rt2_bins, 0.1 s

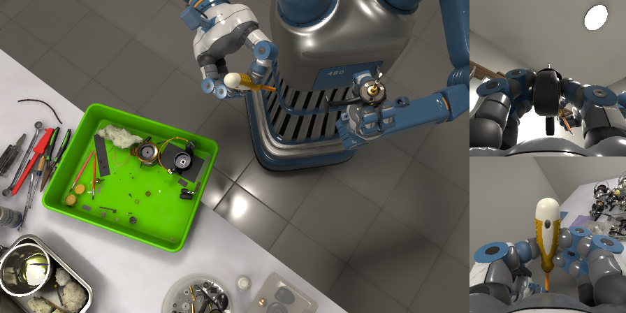R 419 -349 419, 94 29 -16, 13 -77 -62, 14, tips 0 -19 107, 16 19 109, -15 16 109. L 431 -127 327, 9 -19 98, -99 -8 7, 22, tips 0 23 115, 15 -22 117, -15 -23 117. Camera 687 -402 901, -31 4 -95, 14 99 0

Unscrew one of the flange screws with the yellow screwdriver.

0 128 140 139 124 112 137 254 128 128 128 128 128 128 128 128 128 126 129 128 128 123 155 239 128 128 128 128 128 128 128 128 128
